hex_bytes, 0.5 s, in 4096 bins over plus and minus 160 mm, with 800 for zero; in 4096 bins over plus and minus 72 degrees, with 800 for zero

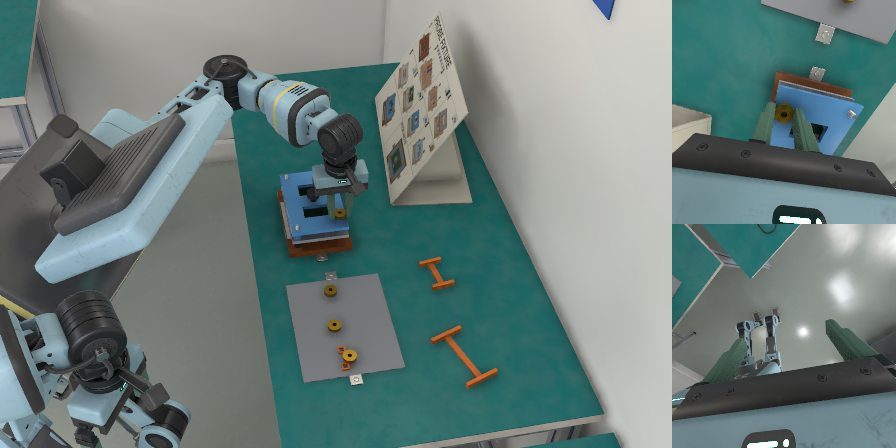R -287 990 620, 0 100 0, -29 0 -96, 110. L 13 1249 1317, 0 100 0, -98 0 -19, 25. Base. Camera 1337, 0 70 72, 100 0 0

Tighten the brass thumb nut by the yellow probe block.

8008008008008008000007FF7FF8047FB803E3CFFE800800800
